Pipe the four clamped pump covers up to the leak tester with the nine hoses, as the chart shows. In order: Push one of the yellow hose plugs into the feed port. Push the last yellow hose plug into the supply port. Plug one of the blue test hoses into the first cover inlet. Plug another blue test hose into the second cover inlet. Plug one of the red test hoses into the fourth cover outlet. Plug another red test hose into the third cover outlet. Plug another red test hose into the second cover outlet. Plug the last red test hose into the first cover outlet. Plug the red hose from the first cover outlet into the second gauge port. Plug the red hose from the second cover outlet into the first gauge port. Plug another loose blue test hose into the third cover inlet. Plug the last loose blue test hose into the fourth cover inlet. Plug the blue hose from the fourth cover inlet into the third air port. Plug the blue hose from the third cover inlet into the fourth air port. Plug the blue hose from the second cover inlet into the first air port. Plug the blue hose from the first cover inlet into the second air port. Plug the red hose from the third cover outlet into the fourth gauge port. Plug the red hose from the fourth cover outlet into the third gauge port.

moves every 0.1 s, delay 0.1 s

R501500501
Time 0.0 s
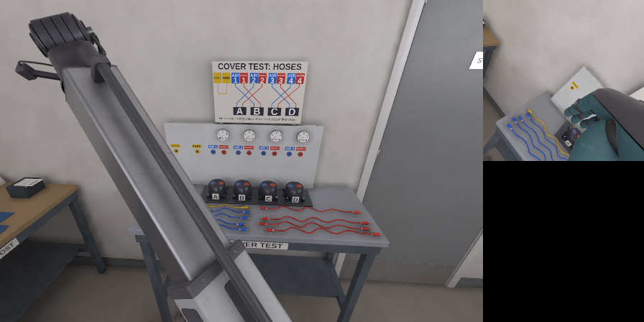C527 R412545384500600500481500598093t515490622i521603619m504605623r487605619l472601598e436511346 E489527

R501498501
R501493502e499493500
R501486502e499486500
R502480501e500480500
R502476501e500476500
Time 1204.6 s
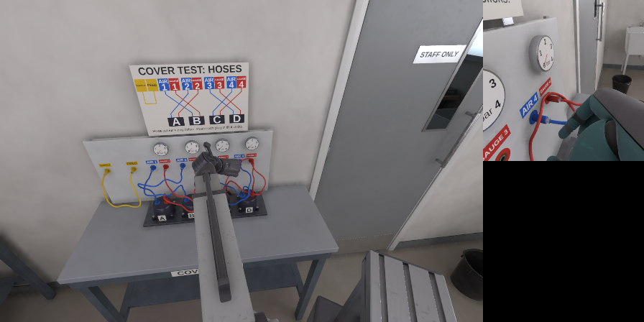C535 R480651449486575565598503517010t515527622i515568622m507536587r491531578l481532570e466616383 E436535

R495523510495497501500
R497521508496497501500
R498521507496497502500
R498520506496498502500
R497518505496498501500
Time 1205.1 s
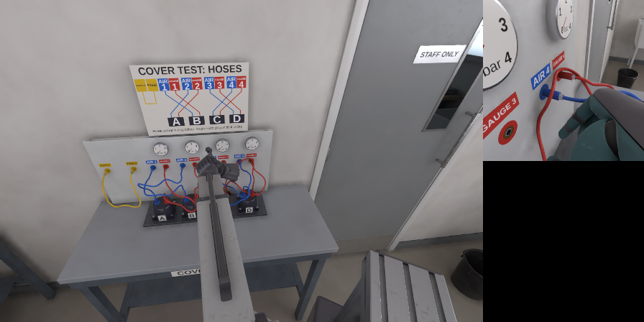C535 R478663453480579558597507523010t515527622i515568622m507536587r491531578l481532570e466623390 E436535

R498511503
hold
hold
hold
R498504502500501502500l501500501
R497508505500503504500
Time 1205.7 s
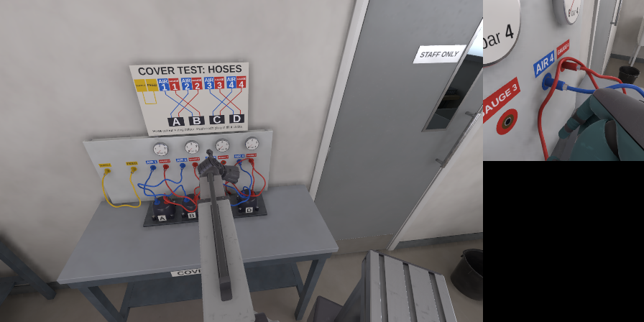C535 R478667454479581555597509524010t515527622i515568622m507536587r491531578l481532570e467626393 E436535

R497510506501503505500
R497510506501503504500l501501500
R498510505501503504500
R498510506500503505500l502501500
R498510505500503504500
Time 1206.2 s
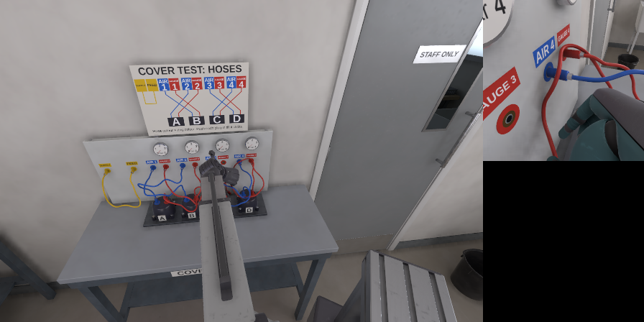C535 R477672457475578557597517519010t515527622i515568622m507536587r491531579l482533570e467629396 E436535

R497508505500502503500r501500499
R497505503501501502500l501500501
R498502501501501501500r500500498
Rr500500498
hold
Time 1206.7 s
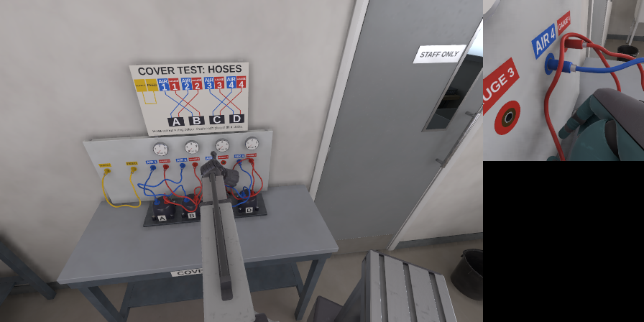C535 R476675459473577558596521517010t515527622i515568622m507536587r492532579l483533570e468631398 E436535

Rt506507500i504496500
Rt507518498i506485498
hold
Ri502486497
hold
hold
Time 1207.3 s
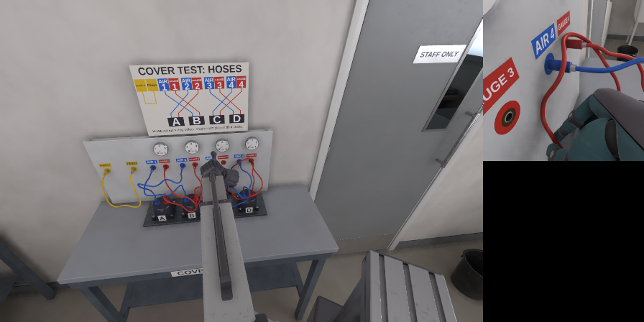C535 R476675459473577558596521517000t521540622i522558622m507536587r492532578l483533570e468631398 E436535

R499500500
hold
hold
hold
R498494498
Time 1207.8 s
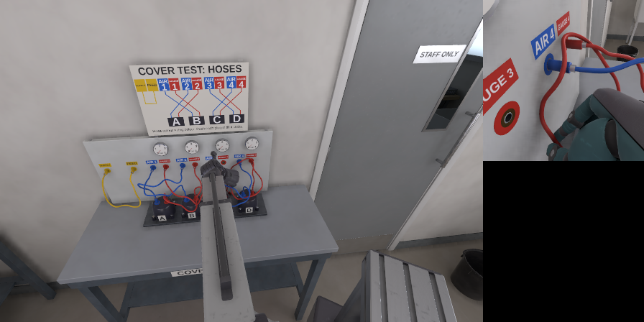C535 R476675459473577558596521517000t521540622i522558622m507536587r492532578l483533570e468631398 E436535

R498488496
R498485495
R499484495
R499484494
R499483494
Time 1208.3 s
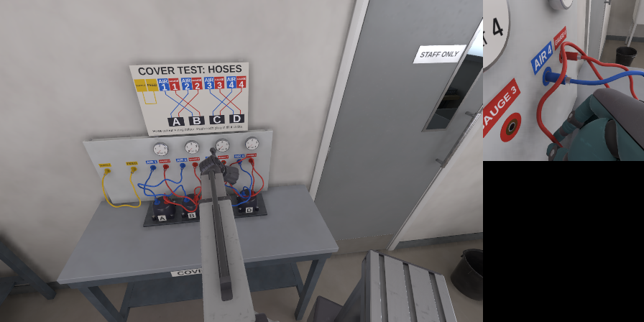C535 R476668457473577558596521517000t521540622i522558622m507536587r492532578l483533570e468626396 E436535

R499483494
R500482494500501500500
R500480494l500500502
R501478493500501500500
R501477493500502500500
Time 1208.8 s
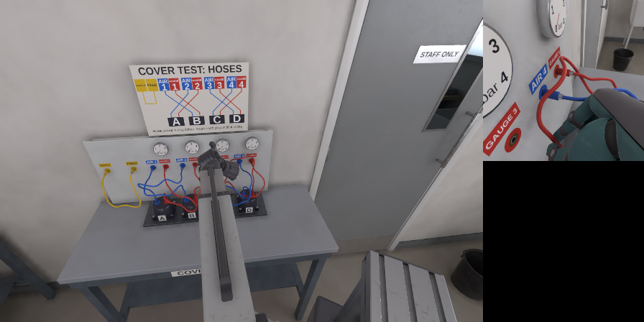C535 R477658453474577558597521516000t521540622i522558622m507536587r492532579l483532571e468618393 E436535

R502477493
R502477494500502500500
R503478494500503500500
R504478495499503499500
R505478495499503499500
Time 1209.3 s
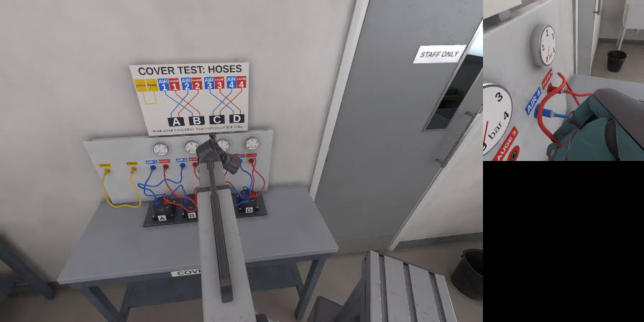C535 R479646450476577559597521511000t521540622i522558622m507536587r492532578l482532571e468608390 E436535

R505477496499504500500
R506477496499505500500
R506478496499505500500
R506479496499504500500
R505480497499504500500
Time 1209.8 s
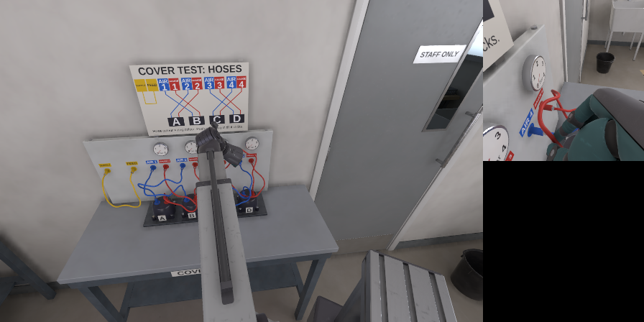C535 R483634447481578559598521504000t521540622i522558622m507536587r492532578l482532571e469598390 E436535

R504483497499504499500
R501490498
hold
hold
hold
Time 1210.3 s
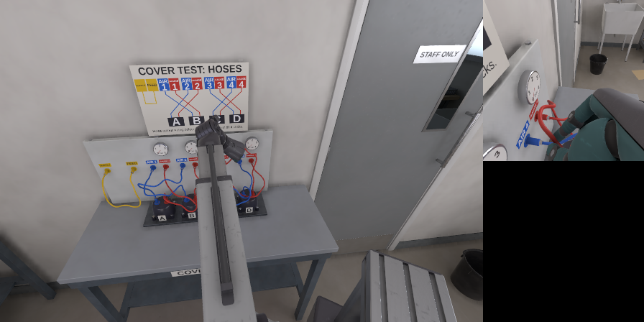C535 R485629446484579559598521499000t521540622i522558622m507536587r492532578l482532571e470592390 E436535

hold
hold
hold
hold
hold
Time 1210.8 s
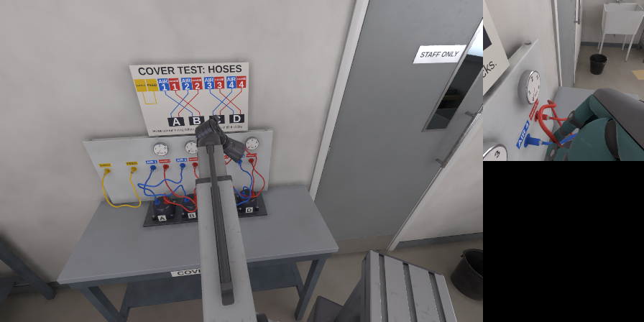C535 R485629446484579559598521499000t521540622i522558622m507536587r492532578l482532571e470592390 E436535

hold
hold
hold
hold
hold
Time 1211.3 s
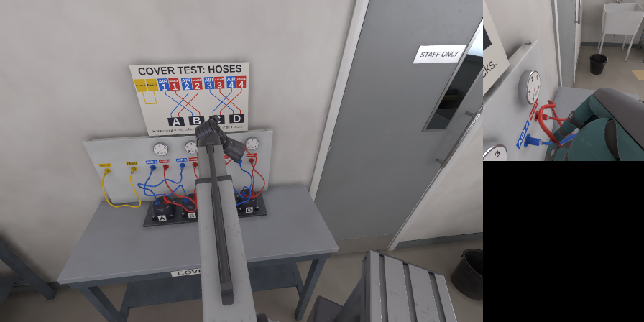C535 R485629446484579559598521499000t521540622i522558622m507536587r492532578l482532571e470592390 E436535

hold
hold
hold
hold
R504497500
R510494499500500499500
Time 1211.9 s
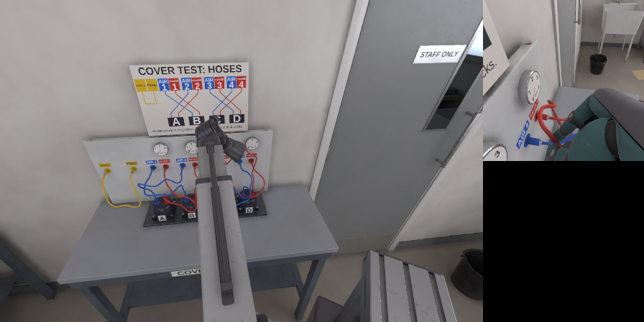C535 R485629446484579559598521499000t521540622i522558622m507536587r492532578l482532571e470592390 E436535

R516491498499500497500
R521489498499500496500
R525488498499500496500
R527487497499499496500
R529487497499499496500
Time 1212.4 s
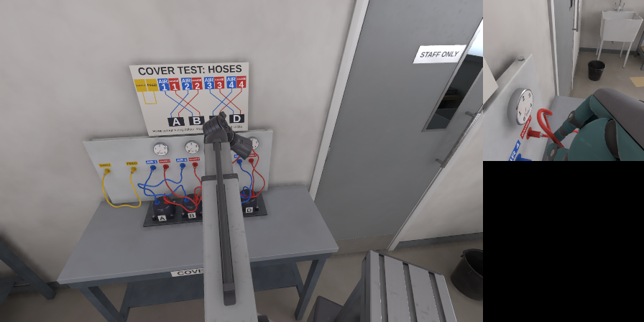C535 R494624445487581558599516499000t521540622i522558622m507536587r492532578l482532571e476588390 E436535

R529489497499500495500
R530493497499499494500
R530496497499498494500
R530499496499498494500
R531501496499498493500
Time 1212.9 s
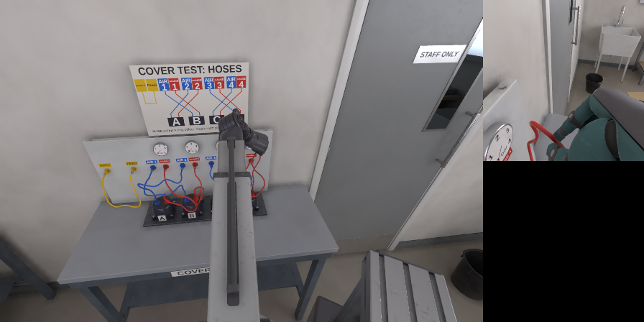C535 R511619444493583556600508502000t521540622i522558622m507536587r492532578l482532571e488586388 E436535

R530503496499497493500
R530504496499497493500
R530505496499497493500
R529507497500497494500
R528511497500497495500
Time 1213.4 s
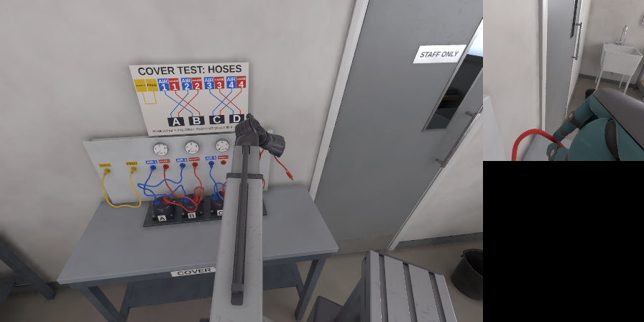C535 R528621442500584554600496507000t521540622i522558622m507536587r492532578l482532571e499589386 E436535

R528514496500497495500
R526516496500497495500
R525517497501497495500
R525518497501497496500
R524519496501497496500
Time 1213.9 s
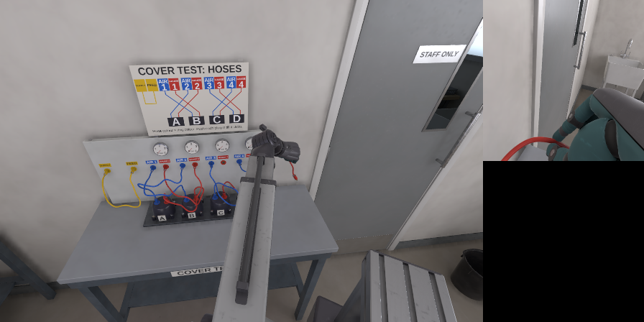C535 R543629440504584554598487513000t521540622i522557622m507536587r492532578l482532571e510598382 E436535

R520521496500497496500
R517522497500498497500
R513523497500498498500
R511525497501498498500
R509525497501498498500
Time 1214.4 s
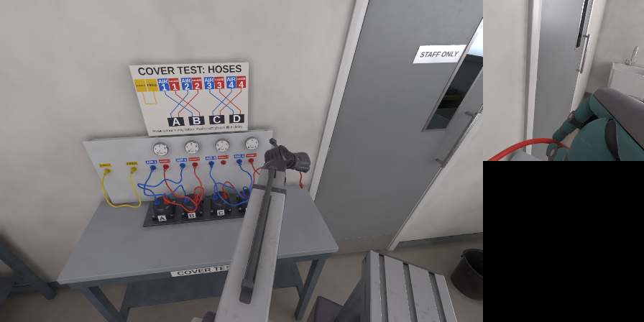C535 R554641438505584555597482518000t521540622i522557622m507536587r492532578l482532571e519609379 E436535

R508523497500498498500
R506519498500498499500
R504514499
R502507499
R500501499500500499500
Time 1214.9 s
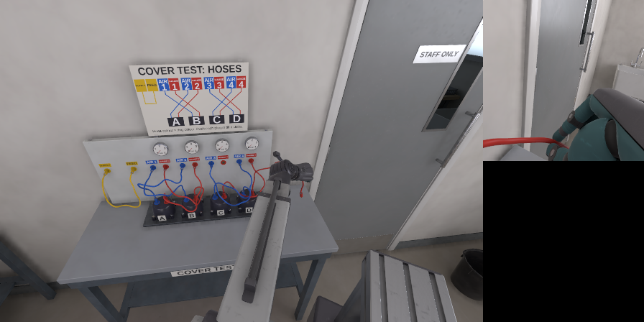C535 R559652438505583556596480521000t521540622i522557622m507536587r492532578l482532571e523619377 E436535

hold
hold
hold
hold
hold
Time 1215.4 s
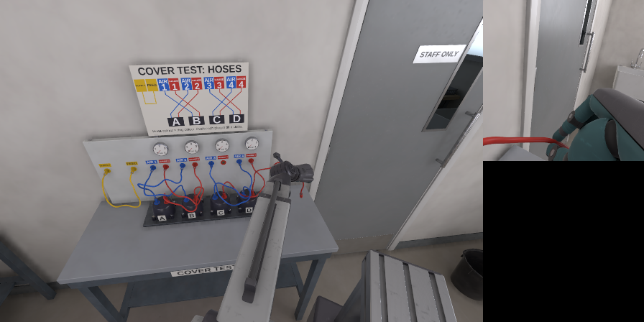C535 R559653437506583556595479521000t521540622i522557622m507536587r492532578l482532571e523620377 E436535

hold
hold
hold
hold
hold
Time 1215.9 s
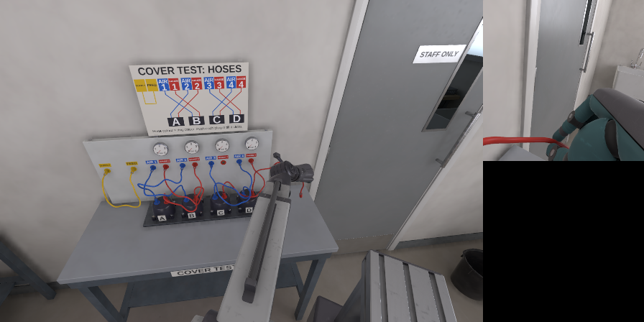C535 R559653437506583556595479521000t521540622i522557622m507536587r492532578l482532571e523620377 E436535

hold
R500503496499501501500
R501507492498503501500
R502511488497504501500
R502513486496505501500
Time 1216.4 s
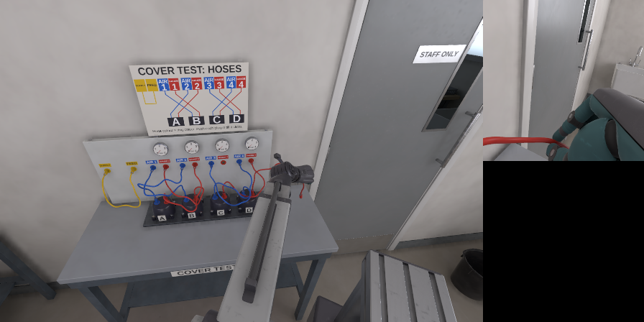C535 R560654436506584554596480520000t521540622i522557622m507536587r492532578l482532571e523620376 E436535

R503514484496506501500
R503514483495506501500
R504515483495507501500
R503516484496506501500
R502515487496505501500
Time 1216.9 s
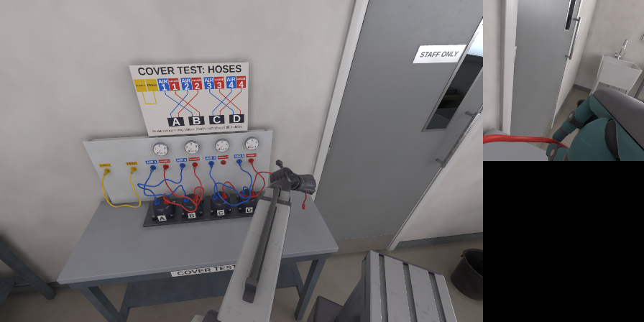C535 R562662427510588547598483511000t521540622i522557622m507536587r492532578l482532571e523624373 E436535

R501514489497504500500
R500514492498503500500
R500514495498502500500
R499514497
R497514499499501500500
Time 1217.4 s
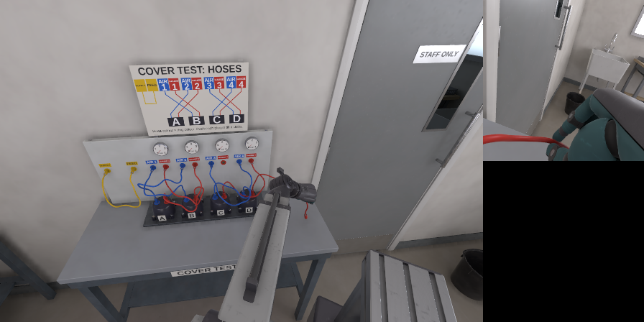C535 R563670422512590542599485505000t521540622i522557622m507536587r492532578l482532571e522629372 E436535

R493513503
R491510508
R489509510499499501500
R488509511
R488508511500499501500
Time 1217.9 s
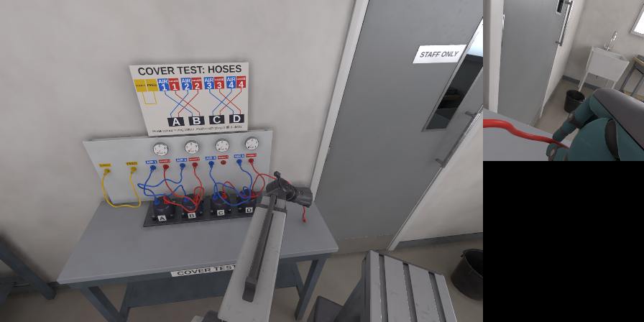C535 R560677424512590541599485505000t521540622i522557622m507536587r492532578l482532571e520634375 E436535

R489508511501499501500
R489509511
R489510511500499501500
R490510510500498502500
R490510510
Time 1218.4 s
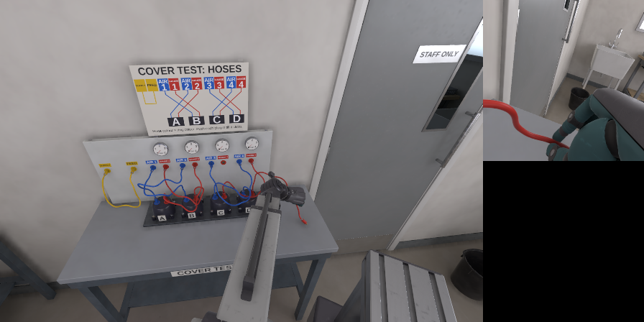C535 R555682430509590542599487506000t521540622i522557622m507536587r492532578l482532571e517638380 E436535

R490510510501498501500
R489510510501498501500
R490509509
R492507507500499501500
R495503504
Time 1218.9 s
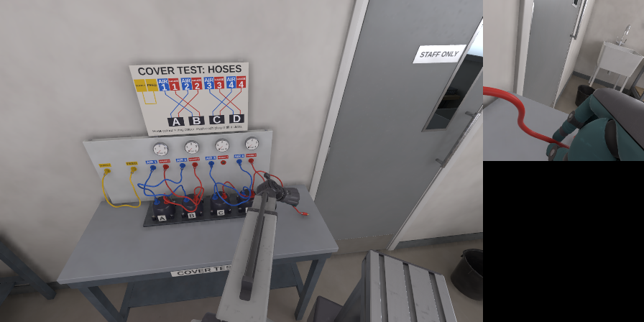C535 R550687435506590543599489509000t521540622i522557622m507536587r492532578l482532571e514643384 E436535

hold
R499499500
hold
R499500500t494496500i497498499r500500499l500500499
R499501500t492491500i493506501
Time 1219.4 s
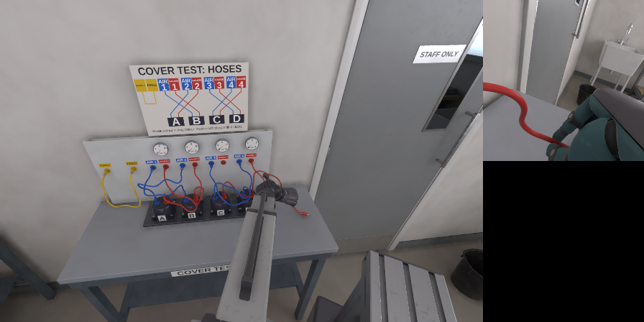C535 R549688436505590543599490510000t521540622i522557622m507536587r492532578l482532571e514643384 E436535

R499502500t492486500i492510501
R499503500t496489500i492512501
R499503500t501495500i498506500l500500501
Rt502500500i500501500
R499499499i500498500
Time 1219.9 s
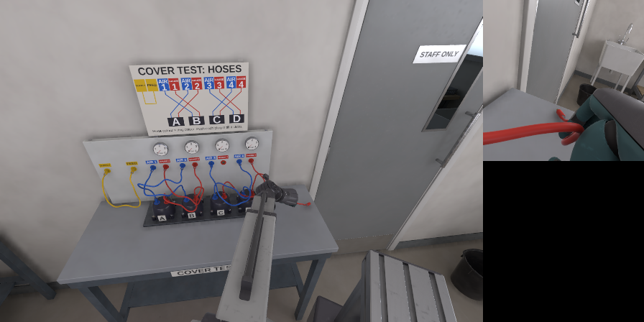C535 R549690436505590543599490510010t513527622i515568623m507536587r492532578l482532570e514644385 E436535

R500494499t501505499
R501488499t502517495i502486497m500499497r500499497l501500498
R503480498t503527490i504474493m500498496r500499496l502499496
R504473497t503522491i504478493m500498496r500499496
R505471497t501508497i502492497m500498496r500499496l502499496
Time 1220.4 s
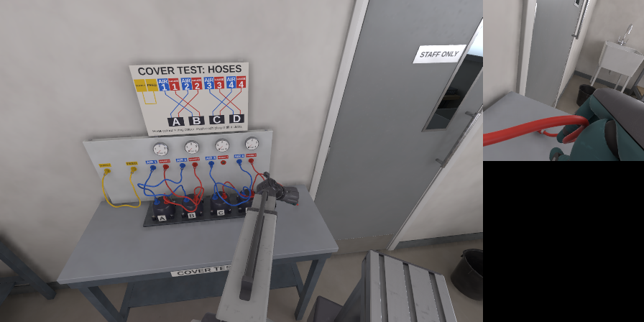C535 R550685436505590543599490510000t516542618i517556621m507535585r492531576l482532569e515640384 E436535

R505470497t500506500i501495499m500498496r500499496l502499496
R504473497t498487505i498511503m500501503r499501503l500501502
R503477498t498485504i497512502m500501503r499501503
R501486499i498511502
R500494499m500501502r500500502l500501502
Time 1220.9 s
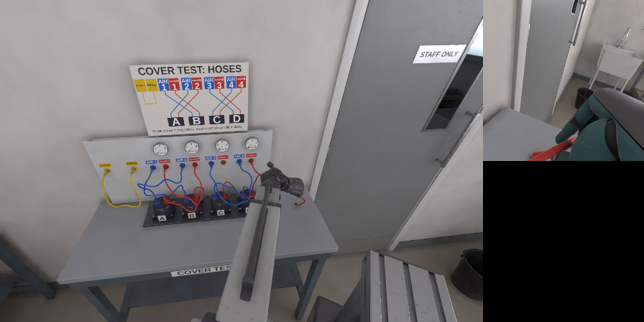C535 R553671434505590542599490510000t516536621i516561622m507535585r491531576l483531567e517629382 E436535

Rl500501502
R499500500l500501502
Rl500501502
R499499500501500500500
R500494499506500497500
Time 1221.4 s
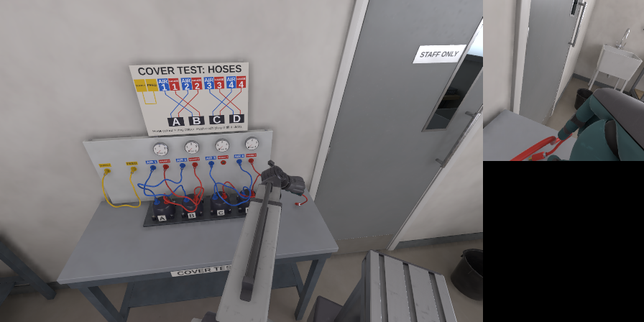C535 R553670434505590543599490510008t515529622i515566623m507536587r491531578l482532569e517628382 E436535

R502489498511500494500
R504484500516499491500
R507481503520498490500
R510479510522496490500
R513479515522493491500
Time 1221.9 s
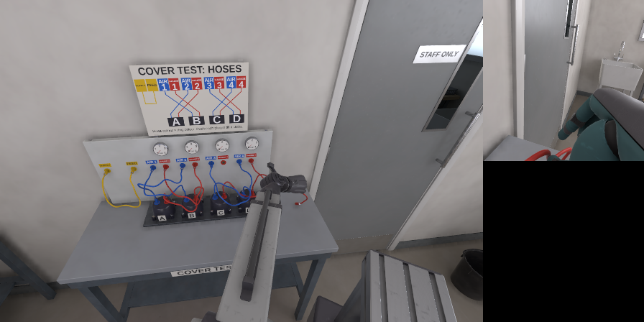C535 R556663435514578561597477508008t515528622i515566623m507536587r491531578l482532570e516631375 E436535

R517479515521491493500
R519483511519490495500
R512489506512493497500
hold
hold
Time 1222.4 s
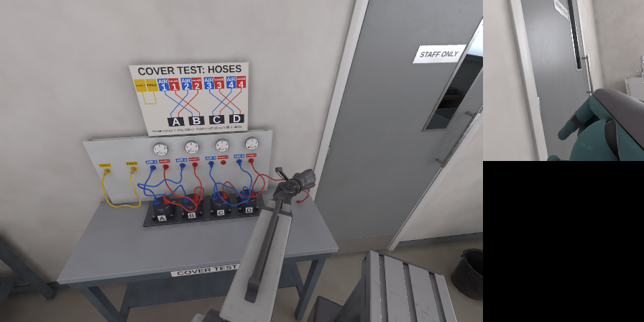C535 R564653442510553584593464511008t515528622i515566623m507536587r491531578l482533570e525637371 E436535

R499500500
hold
hold
R499499500
R503497501501498500500
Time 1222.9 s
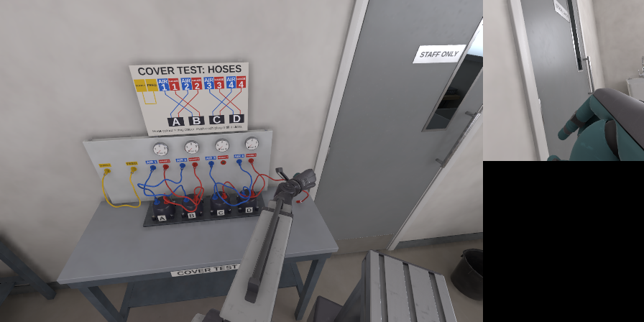C535 R564653442510552585592463511008t515528622i515566623m507536587r491531578l482533570e526637371 E436535

R510493502504494500500
R519489502507490500500
R525489500507486501500
R526491496506484503500
R523494492504485503500
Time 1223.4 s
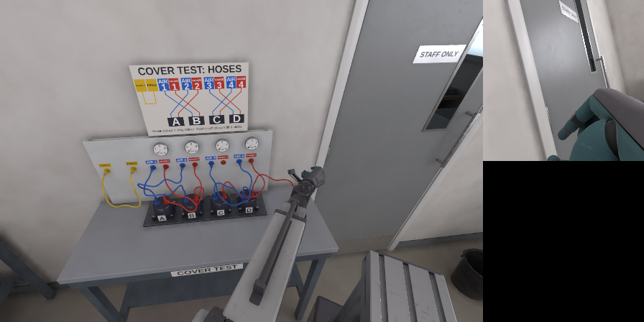C535 R572649443495544589590463523008t515528622i515566623m507536587r491531578l482533570e537637369 E436535

R515497491502489503500
R507499494500494502500
hold
hold
hold
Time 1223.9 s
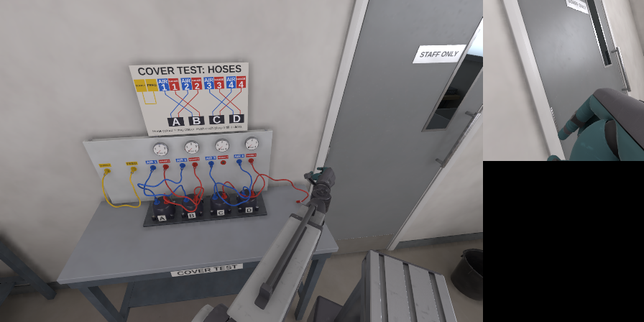C535 R577648440481542589588466534008t515528622i515566623m507536587r491531578l482533570e550637364 E436535

R504512503497492505500
R509525505493484510500
R512532506488482514500
R510531505484485515500
R508528504480488515500
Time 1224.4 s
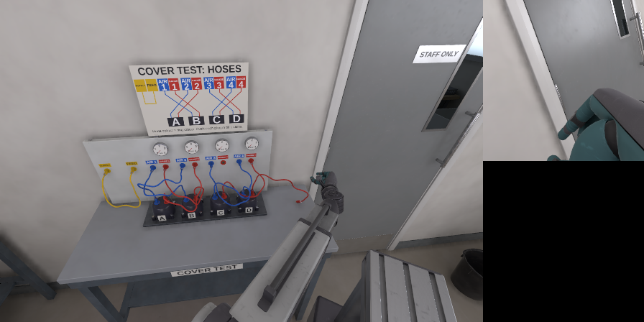C535 R580659442458547577582484555008t515528622i515566623m507536587r491531578l482533570e562639366 E436535

R507526504478490514500
R507524504477493513500
R506522505476496511500
R504520504476499510500
R502518503477500508500
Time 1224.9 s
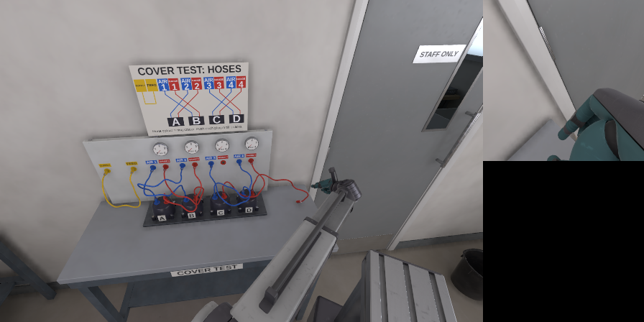C535 R583673443436559549573528562008t515528622i515566623m507536587r491531578l482533570e579636378 E436535

R500515502480501506500
R498513502482502504500
R496512501483502503500
R495511501483502503500
R495511501483503502500
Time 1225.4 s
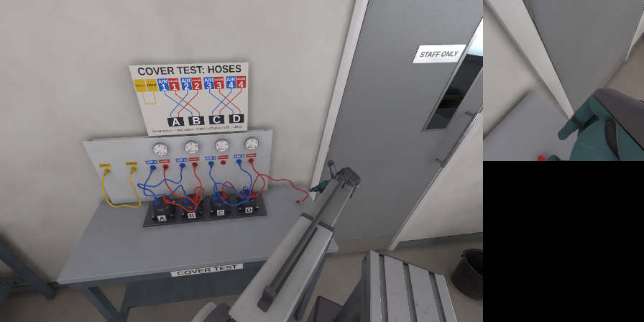C535 R583681443430566529570555545008t515528622i515566623m507536587r491531578l482533570e583633392 E436535

R495511501484504501500
R495510501484505501500
R495510501483505500500
R495510501483505499500
R495510501484505499500
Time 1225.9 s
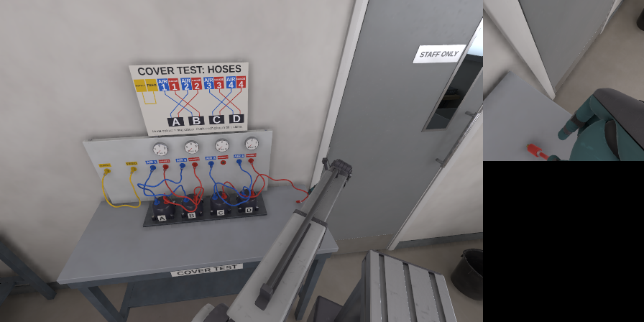C535 R581687443430570515572566523008t515528622i515566623m507536587r491531578l482533570e582633405 E436535

R495510500484506498500
R495510500485506497500
R495508501486505497500
R496507500489505497500
R497503500494503498500
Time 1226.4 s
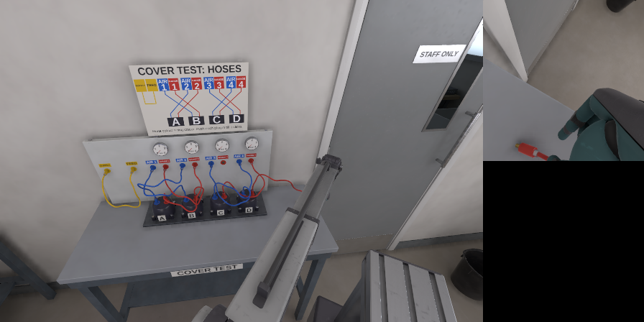C535 R579693443434575502575566497008t515528622i515566623m507536587r491531578l482533570e578635417 E436535

R498500500
hold
hold
R494504505497499498500
R489510510495498496500
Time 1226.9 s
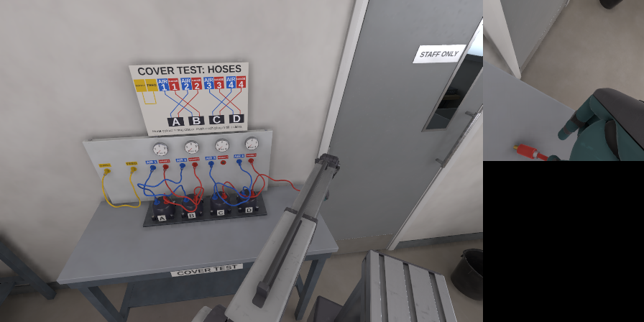C535 R579694443435576500576564491008t515528622i515566623m507536587r491531578l482533570e577635420 E436535

R486513513494498495500
R485513511495498495500
R486511506497498496500
R488509501
R490508498499500499500
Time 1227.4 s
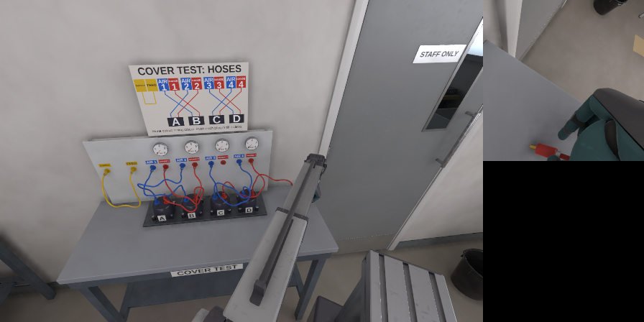C535 R572701448442581490581557489008t515528622i515566623m507536587r491531578l482533570e569641429 E436535

R491507497
R494504498
hold
R498499500
hold
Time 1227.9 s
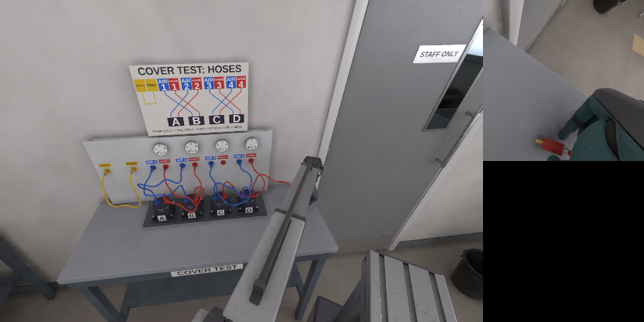C535 R570704447442581490581557488008t515528622i515566623m507536587r491531578l482533570e566644429 E436535

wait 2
R498500499499499500500
R497501498498498500500
R496501498498498500500
R496501498
hold
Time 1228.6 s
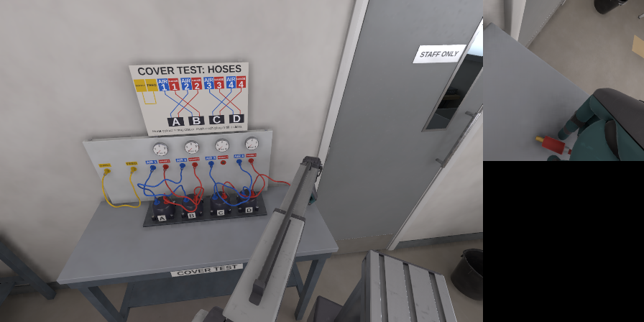C535 R569704447442580488581557489008t515528622i515566623m507536587r491531578l482533570e565644430 E436535

hold
hold
R499499499501501500500t500504500i500496499
Rt500505500i500495499
R498499499501501500500t500505500i500497499
R498499500t500504500i500501500
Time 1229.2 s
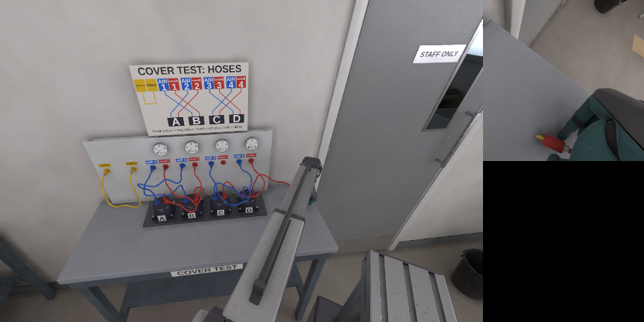C535 R569705446442580488581557489004t515531622i516563622m507536587r491531578l482533570e565644429 E436535

Rt500504500i499503501
Rt500504500i499503501
Rt500504500i499507501
Rt500504500
Rt500504500
